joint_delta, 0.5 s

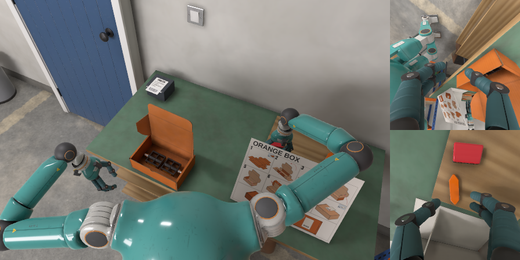R joints 111 90 -104 102 -79 67 -57, 482 -390 89, 0 0 -100, -3 -100 0, 56, tips 0 -36 145, 12 37 147, -12 36 147. L joints -1 74 29 131 -73 86 35, 304 307 130, 1 -50 -87, 100 0 2, 36, tips 0 27 146, 12 -26 146, -12 -26 146. Torso joints 416. Base. Camera -242 -19 1161, 62 0 -79, 1 -100 1

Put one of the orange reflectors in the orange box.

R456475494483485455495479t500516497i500486498m500487498 L500500500500500500500499t500500500i500500500m500500500 B500500500
